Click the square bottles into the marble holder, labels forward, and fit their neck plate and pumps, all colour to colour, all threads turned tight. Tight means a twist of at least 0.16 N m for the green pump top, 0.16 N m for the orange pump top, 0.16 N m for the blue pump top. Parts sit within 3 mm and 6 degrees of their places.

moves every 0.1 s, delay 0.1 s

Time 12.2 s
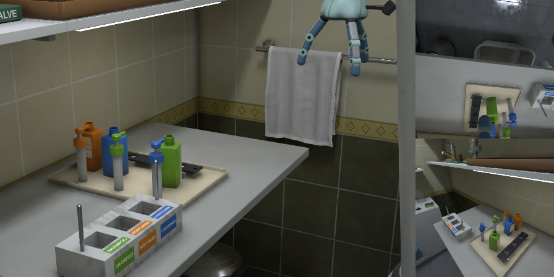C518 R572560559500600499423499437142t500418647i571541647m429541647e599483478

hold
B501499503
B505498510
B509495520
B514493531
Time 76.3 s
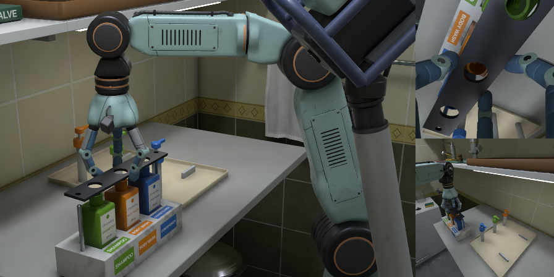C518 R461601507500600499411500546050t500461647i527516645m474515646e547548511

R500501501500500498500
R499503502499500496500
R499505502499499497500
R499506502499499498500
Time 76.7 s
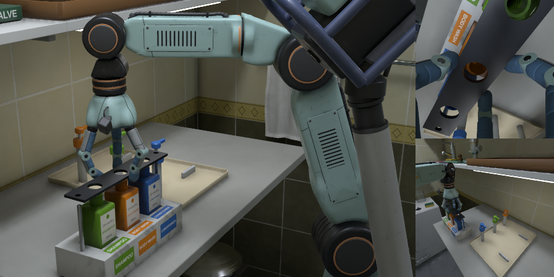C518 R460602507503600498411504546050t500461647i527516645m474515646e545549511

R500507501
R500508500500500499500
R500509500
R500509500
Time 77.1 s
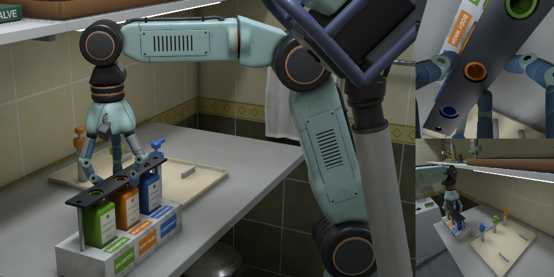C518 R460605507505600498411505546050t500461647i527516645m474515646e544549511

R500508500
R500505500
R500503500
hold
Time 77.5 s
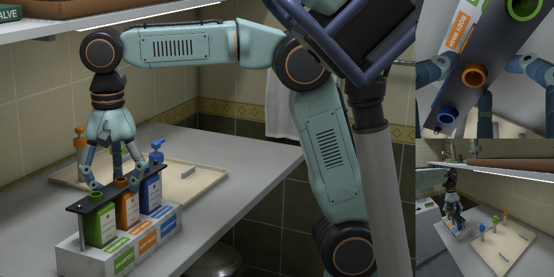C518 R460608508505600498411505546050t500461647i526516645m474515646e544549511

hold
Rt500514496i498492499m502492498
Rt500505499i499497500m501497500
Rt500499500i501500500m499500500
Rt500497500i503501500m497501500
Rt500496500i505502500m495502500
Rt500492499i513507501m487507500
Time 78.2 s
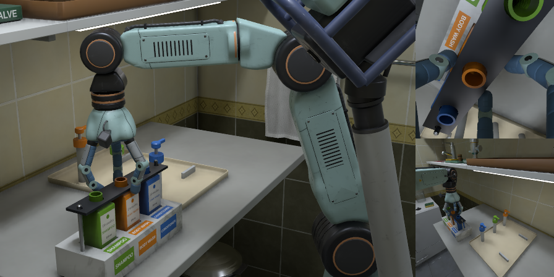C518 R460608508505600498411505546055t500458647i528517645m472517646e544549511

Ri514507501
Rt500499500i508504501m492504501
R500498500
R500486501t500503500
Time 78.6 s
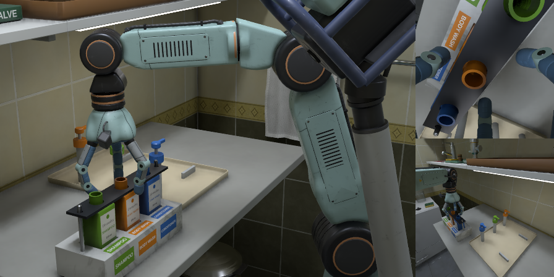C518 R460608508505600498411505546077t500452646i540523646m461523646e544549511

R500473505501502501500i499500500
R497466516502504504500t500501500
R493465528504506507500
R489474539505508509500
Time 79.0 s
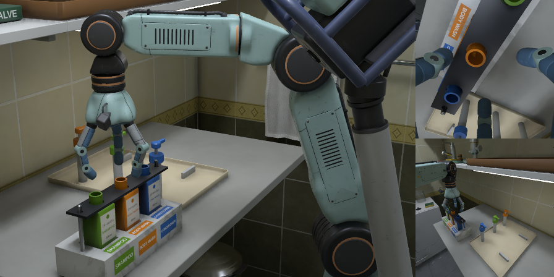C518 R459596512501600500413501549075t500454646i540523646m460523647e544549511

R485485546505509511500
R482495550506510513500
R481501550506510514500
R482506548505510514500
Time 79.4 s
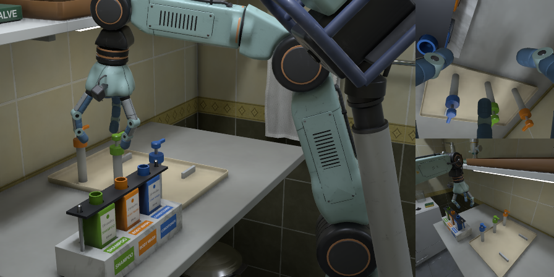C518 R453591530487599507421485559075t500455647i539523646m460523647e545549512

R482509548505510514500
R484510545504509513500
R485511541504508513500
R485512540504508513500
